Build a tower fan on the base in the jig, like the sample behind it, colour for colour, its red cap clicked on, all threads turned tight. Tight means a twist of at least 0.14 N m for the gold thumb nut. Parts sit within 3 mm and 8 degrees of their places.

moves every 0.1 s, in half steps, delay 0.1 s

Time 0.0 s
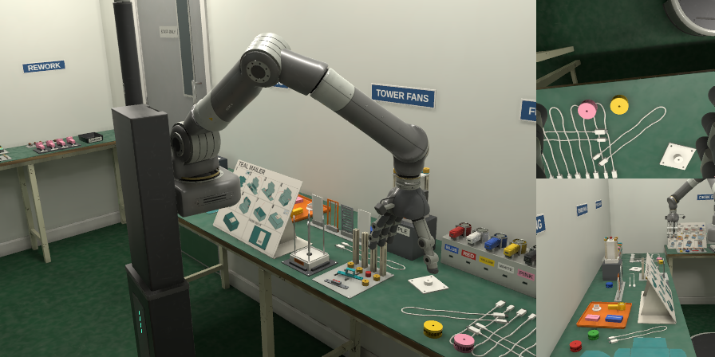C518 R580651561500600500450500587152t500408676i530590678m500590678r470590678e497530572

hold
E510504
E531513
E552521
E558524
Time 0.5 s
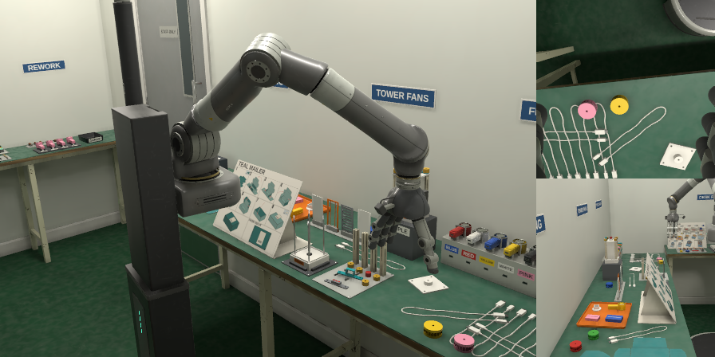C518 R580651561500600500450500587152t500408676i530590678m500590678r470590678e497530572

E544518
hold
hold
hold
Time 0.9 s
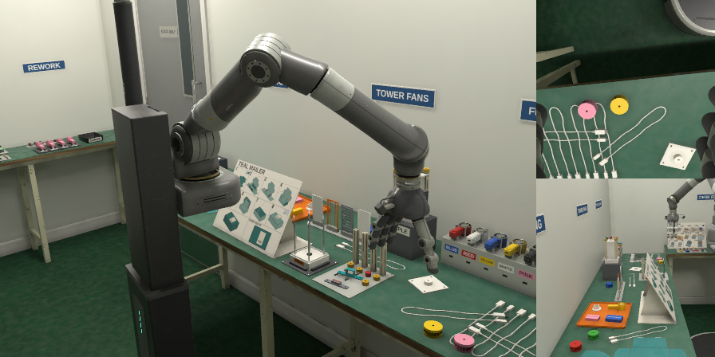C518 R580651561500600500450500587152t500408676i530590678m500590678r470590678e497530572

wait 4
Ri500505498r500505498
Ri500516492r500516492
Ri500522488r500522488
Ri500523486r500523486
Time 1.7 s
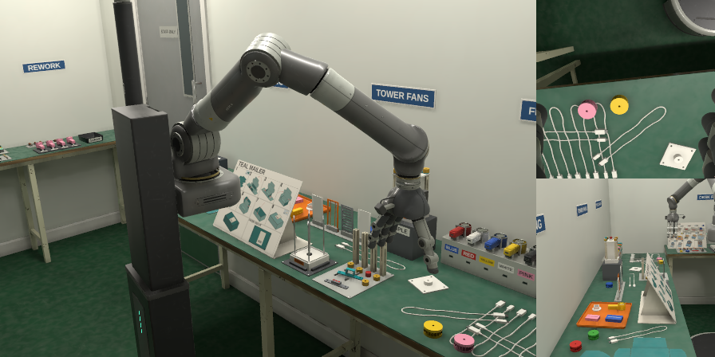C518 R580651561500600500450500587152t500408676i530596676m500590678r470596676e497530572

Ri500516489r500516489
Ri500513490r500513490
hold
hold
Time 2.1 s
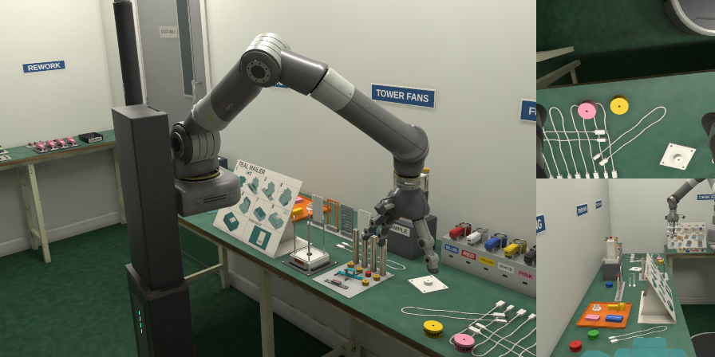C518 R580651561500600500450500587152t500407676i530619661m500590678r470619661e497530572

Ri500502498r500502498
R500508500e500510500
R500524500e500524500
R500540500e500538500
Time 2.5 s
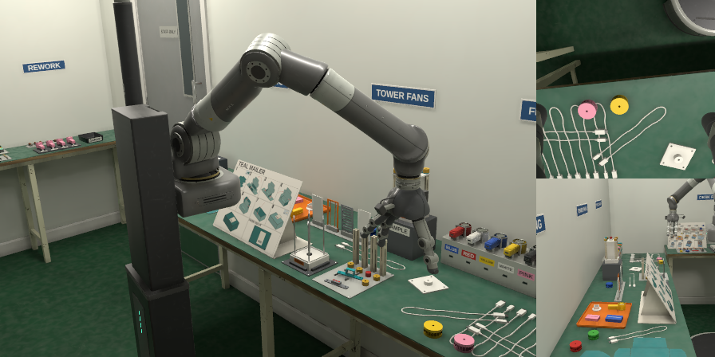C518 R580652561500600500450500587152t500407676i530624657m500590678r470624657e497530572

R500546500e500544500
R499544502e500544500
R499532502e498536501
R500516500e498520501
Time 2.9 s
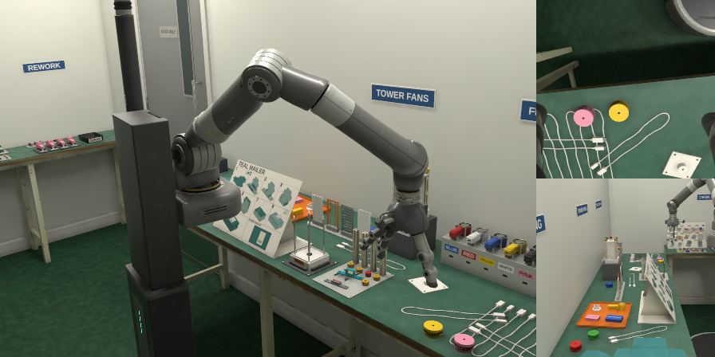C518 R580661561500600500450500587152t500407676i530624657m500590678r470624657e497540572

hold
hold
hold
hold
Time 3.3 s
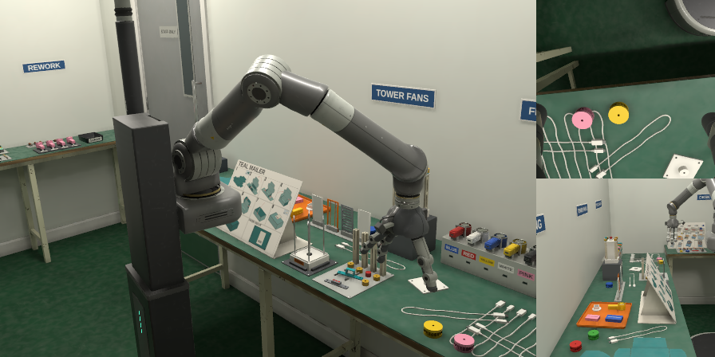C518 R580663561500600500450500587152t500407676i530624657m500590678r470624657e497542572

R499480504t500502500m500499500
R499456510t500510500m500490500
R501436532t500512500m500488500
R503430555500504500500t500511499m500489499
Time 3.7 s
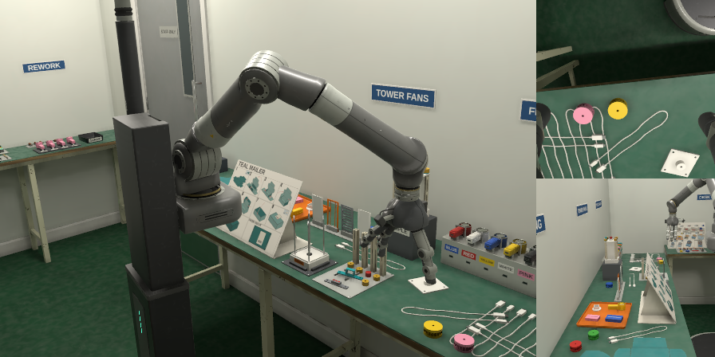C518 R580657562500600500450500587147t500414677i530624657m500583679r470624657e495540573

R504442570500518500500t500509499m500490499
R505458576499532502500t500507500m500489500
R505472583499536502500t500506500m500488500
R508478594502536501500t500506500m500488500
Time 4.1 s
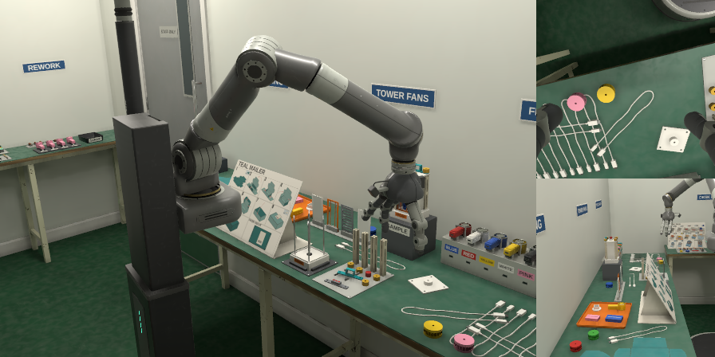C518 R581645578500600499466501594122t500424676i530624657m500570678r470624657e493531583

R507484602502536501500t500507500m500488500
R506488606500536500500t500508500m500488500
R506488608500534500500t500508499m500488500e510488543
R506488608500534500500t500509500m500488500
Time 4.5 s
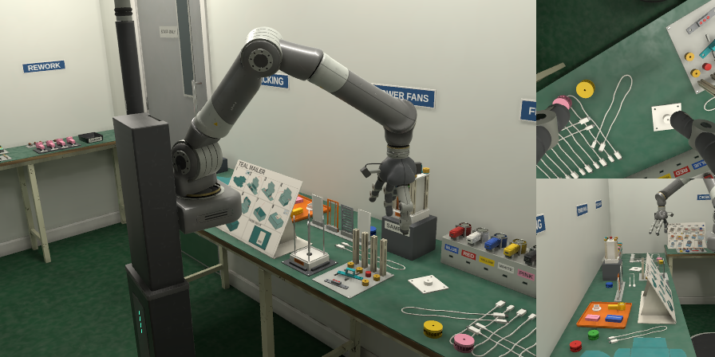C518 R582642601500600500493500600099t500432676i530624657m500555678r470624657e495527594

R506488606500534500500t500509500m500489500
R506490608502534501500t500510500m500495500
R508490609502532501500t500510500m500496500
R508488607500532500500t500510500
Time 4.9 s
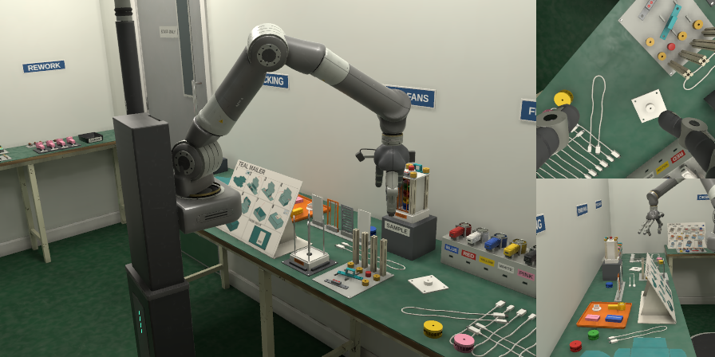C518 R584639625500600500520500598079t500442676i530625657m500544678r470624657e498525604

R506488606500534500500t500510500
R506488608501534498500t500502500i500500501m500495500r500500501
R506488608501534498500t500509499i500495504m500483497r500495504
R506488606502534501500t500505500i500500501m500501500r500500501
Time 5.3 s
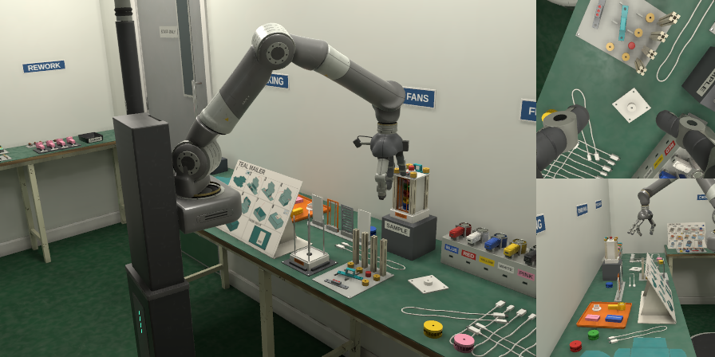C518 R585637649500600499544501590066t500450676i530624657m500540678r470624657e501525616

R506490606502534501500t500501500i500501499m500504501r500501499
R508490607500534500500t500502500m500509501e522516546
R506488608500532500500t500501500
R506490608501532498500
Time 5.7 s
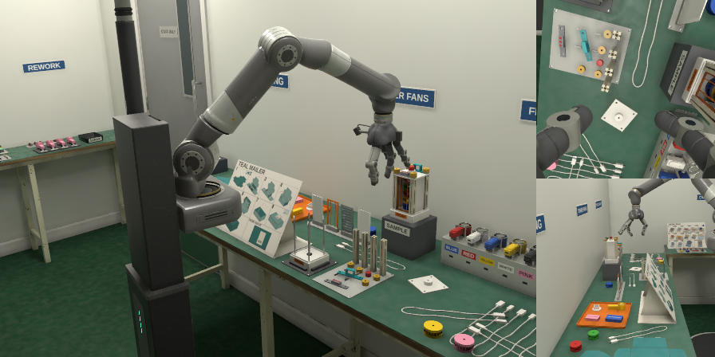C518 R587634673499600499567501575063t500454676i530624657m500541678r470624657e506528627

R506490606501534498500
R506488608502534501500
R508488607502534501500
R508490607501534498500
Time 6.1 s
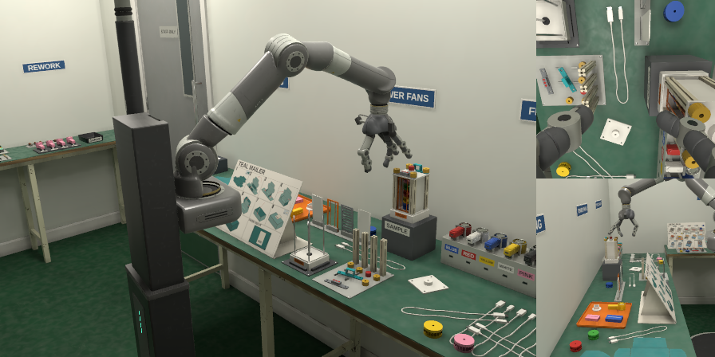C518 R588632697499600500584501555064t500455676i530624657m500542678r470624657e511533641

R506492608501534498500
R504496606501534498500
R507506598501534498500
R508520588501534498500
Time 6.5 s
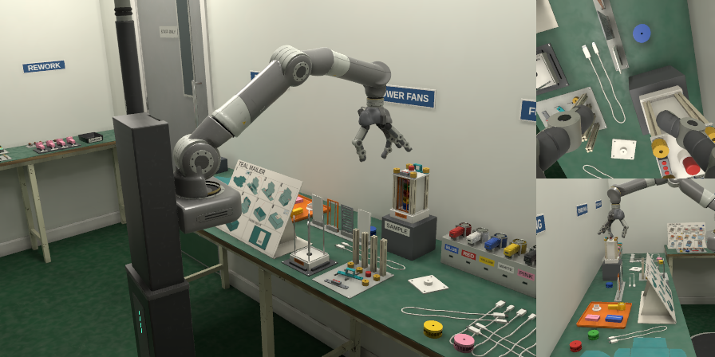C518 R589630720500600500595500530064t500455676i530624657m500542678r470624657e514543657

R506538579500530500500
R504554570502524501500
R503578553502514499500
R501594538
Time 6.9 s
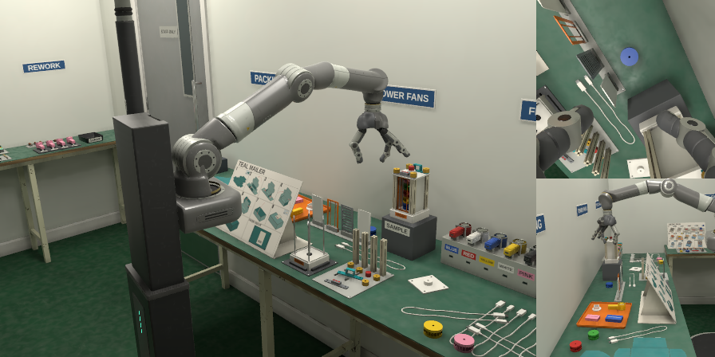C518 R591640737499600500600501509064t500455676i530625657m500542678r470625657e517557672

R502602521e517550511
R504608507501498498500e520548502
R502610501
R501608498
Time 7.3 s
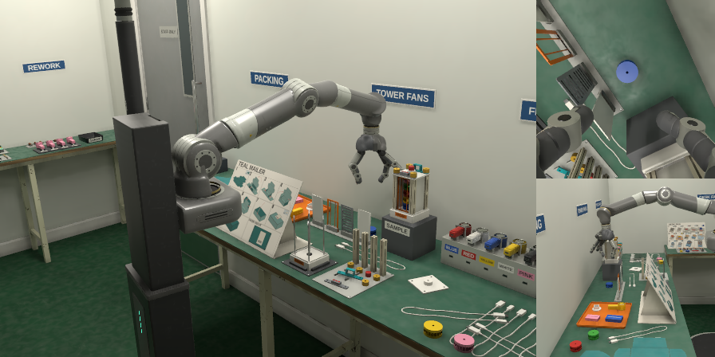C518 R591664741500600499600500508064t500455676i530625657m500542678r470625657e521570676

R501608498
R500606500
R500600500
R501588498
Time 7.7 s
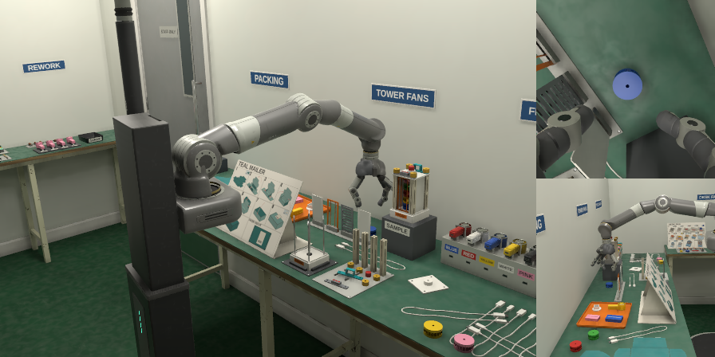C518 R591687742499600500600501509064t500455676i530625657m500542678r470625657e523582678

R501562498
R500538500
R502516501
R500504500
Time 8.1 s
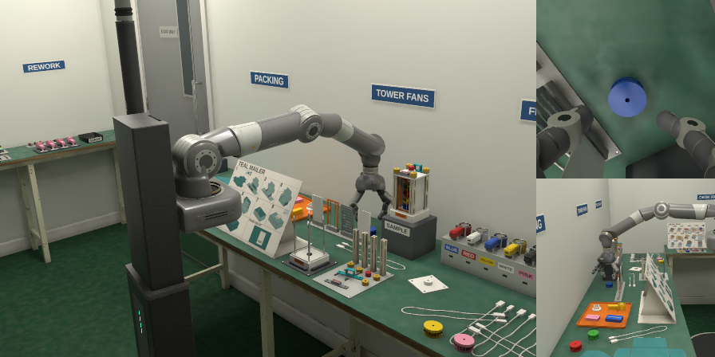C518 R591700741500600500600500509064t500455676i530625657m500542678r470625657e524592679

hold
hold
R502510501
R502520501
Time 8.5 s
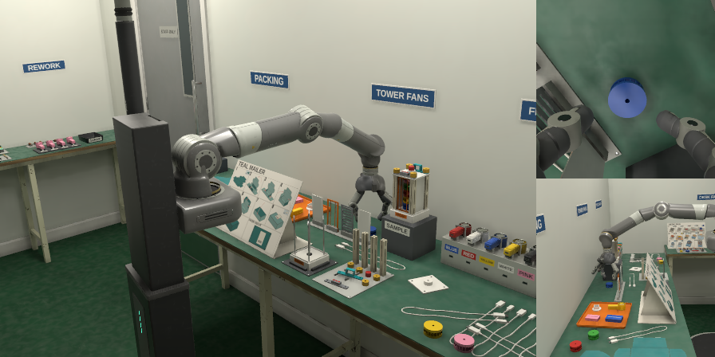C518 R591700741500600500600500509064t500455676i530625657m500542678r470625657e524592679

R502528501
R502532501
R498536499
R500532500
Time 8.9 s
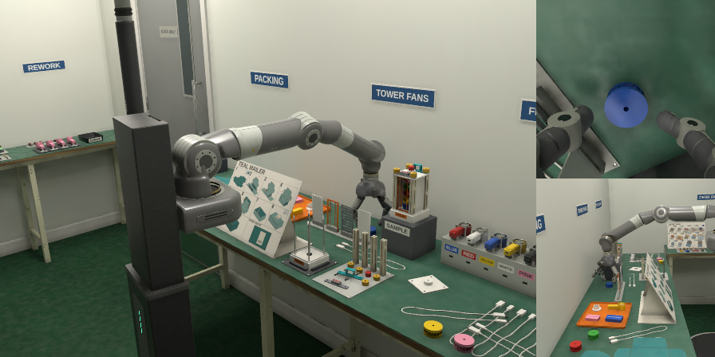C518 R591707741500600500600500509064t500455676i530625657m500542678r470625657e524598680

R500524500
R500518500
hold
R500502500
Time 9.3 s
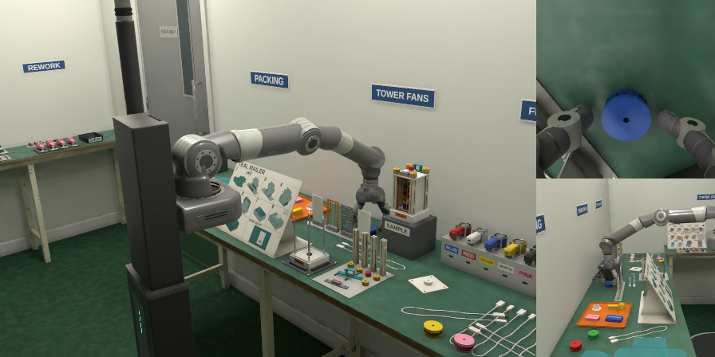C518 R591712741500600500600500509064t500455676i530625657m500542678r470625657e524603681

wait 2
Rt500505500m500495500
hold
Rt500505500m500495500
Rt500505500m500495500
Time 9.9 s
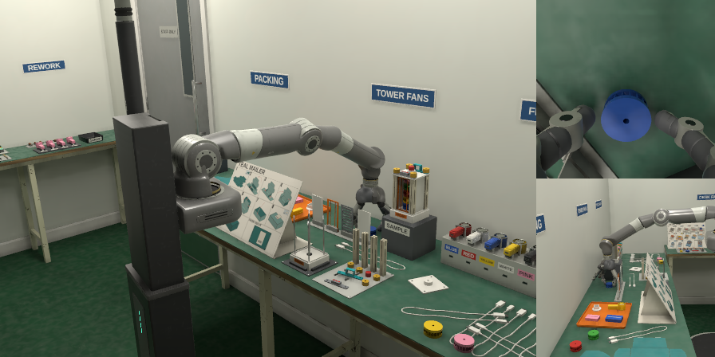C518 R591712741500600500600500509060t500457676i530625657m500540678r470625657e524603681

Rt500505500m500495500
Rt500505500m500495500
Rt500505500m500495500
Rt500506500m500495500
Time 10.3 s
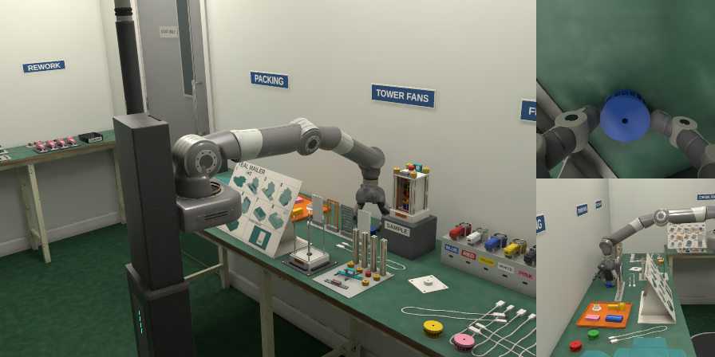C518 R591712741500600500600500509047t500463676i530625657m500533678r470625657e524603681

Rt500504499i500499501m500495499r500499501
Rt500507498i500494505m500488497r500494505
Rt500510497i500493506m500483495r500493506
Ri500492506r500492506
Rt500511497i500492506m500482495r500492506
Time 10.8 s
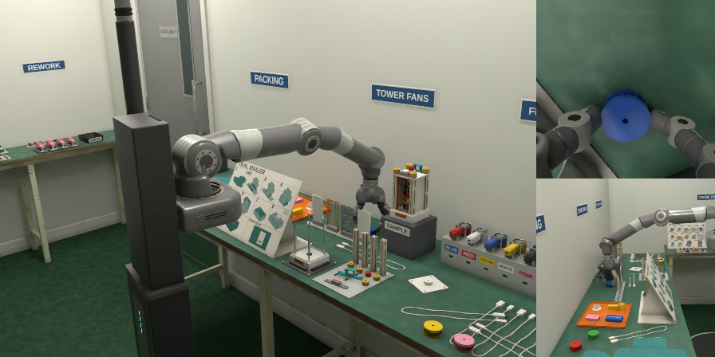C518 R591712741500600500600500509044t500465676i530620661m500532678r470620661e524603681

Ri500492506r500492506
Ri500492505r500492505
Ri500492505r500492505
Ri500492505r500492505
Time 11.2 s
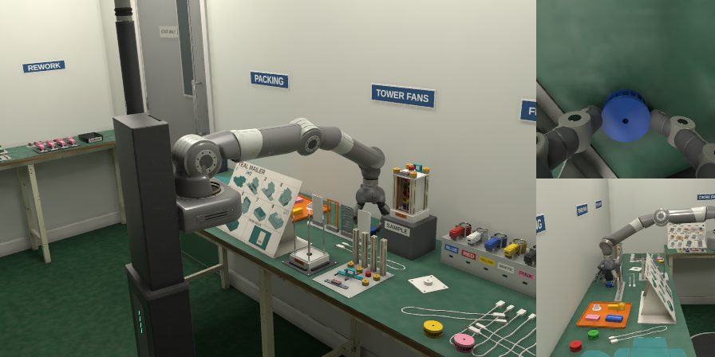C518 R591712741500600500600500509043t500466676i530611668m500532678r470611668e524603681

R500490500i500492505r500492505
R500472500i500492504r500492504
R500444500i500492504r500492504
R500418500
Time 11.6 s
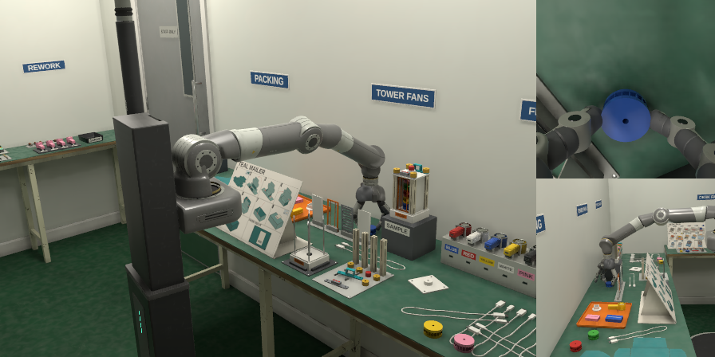C518 R591710741500600500600500509043t500466676i530602673m500532678r470602673e524600681

R497400497e503422482
R490394491
R482396482
R469402472
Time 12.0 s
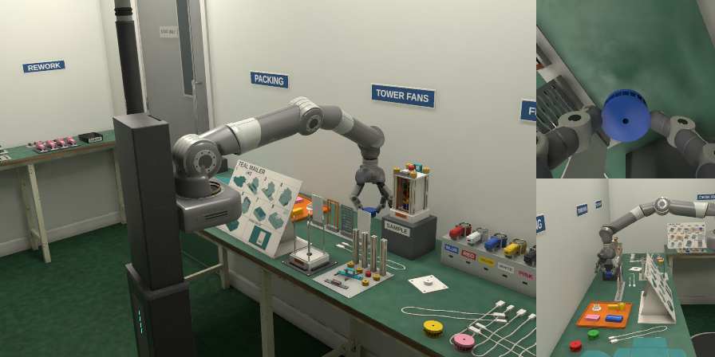C518 R591689741501600500600499509043t500466676i530596676m500532678r470596676e524582677

R456412460499492502500
R444424448499482502500
R434440441499476502500
R427456437499476502500
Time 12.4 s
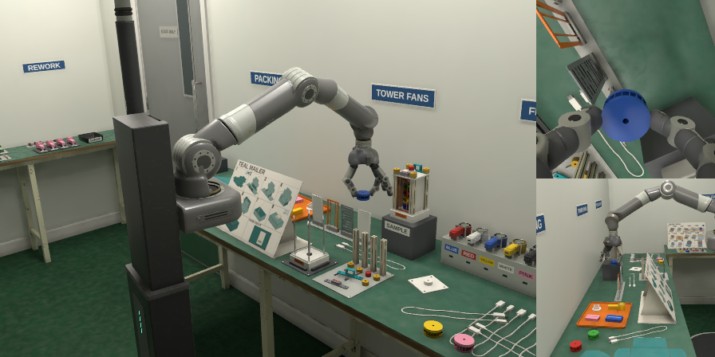C518 R581669732501600501599499515043t500466676i530596676m500532678r470596676e520557667

R424468432498478501500
R421476429498478501500e464428439
R419480428499478504500e462434439
R421480427499478504500e456438445
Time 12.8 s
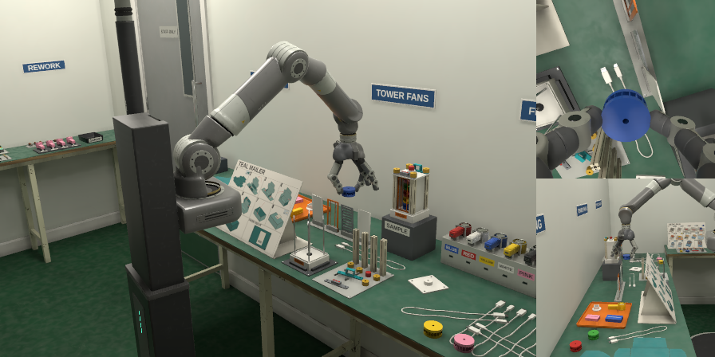C518 R565661718502600500595498533043t500466676i530596676m500532678r470596676e511538654

R421480429499478502500
R419482428499478502500
R419486428499476502500
R421490429499474502500
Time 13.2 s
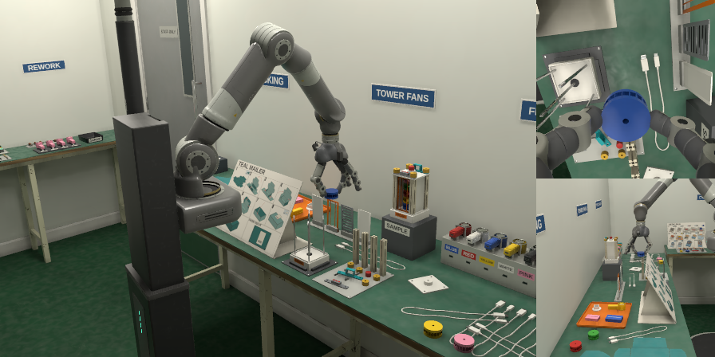C518 R547657702501600501588499548043t500466676i530596676m500532678r470596676e499524642

R426502432497478503500
R434518441498484501500
R452528459499492502500
R475528478
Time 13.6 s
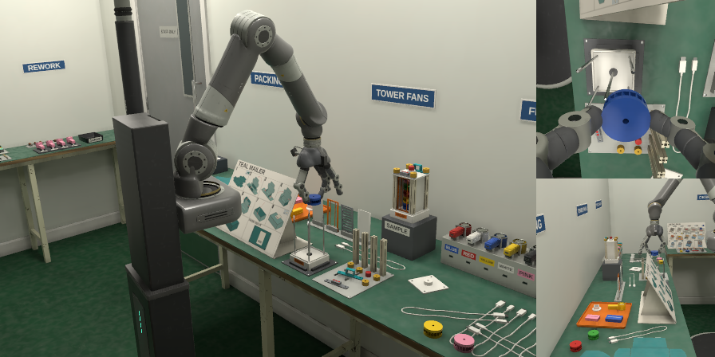C518 R530657687501600500578499562043t500466676i530596676m500532678r470596676e487516635

R492522491499500502500
hold
hold
hold
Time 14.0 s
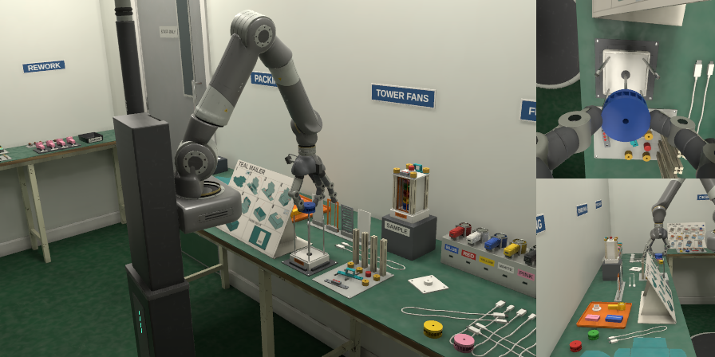C518 R527662684500600500578500563043t500466676i530596676m500532678r470596676e488516635

hold
hold
R500504500
R500508500
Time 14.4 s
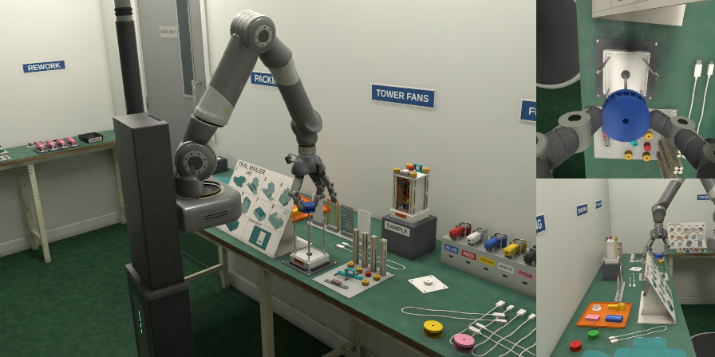C518 R527662684500600500578500563043t500466676i530596676m500532678r470596676e488516635

R502510501
R502510499
R501510498
R500510500
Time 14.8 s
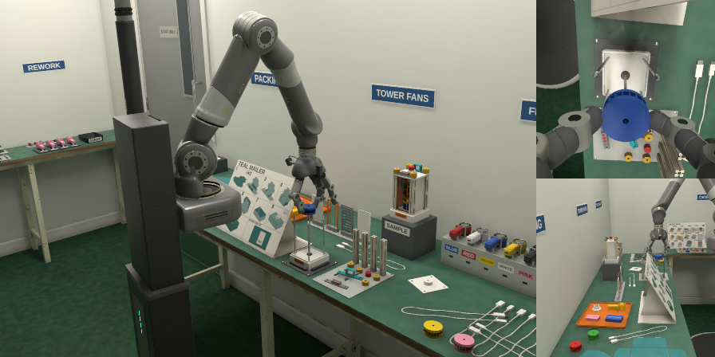C518 R527664684500600500578500563043t500466676i530596676m500532678r470596676e490517636

R499510502
R500510500
R500510500
R500508500
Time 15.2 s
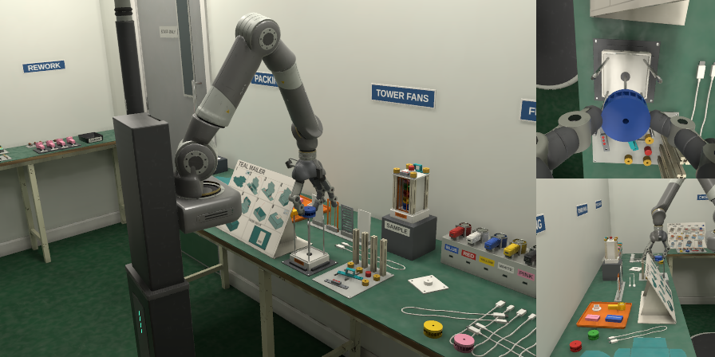C518 R527666684500600500578500563043t500466676i530596676m500532678r470596676e491518636

hold
hold
hold
R500512500
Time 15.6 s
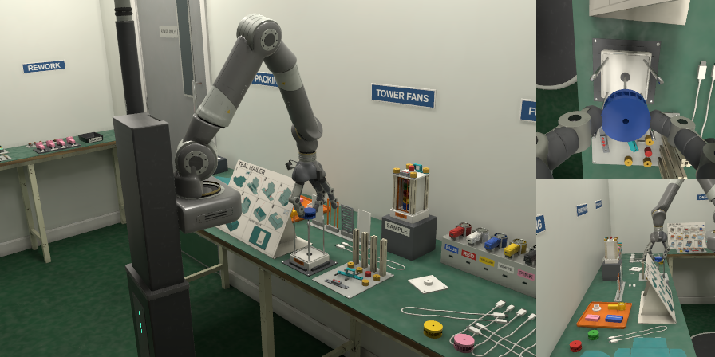C518 R527667684500600500578500563043t500466676i530596676m500532678r470596676e492518637

R500526500e524516505
R500546500
R500560500
R500566500
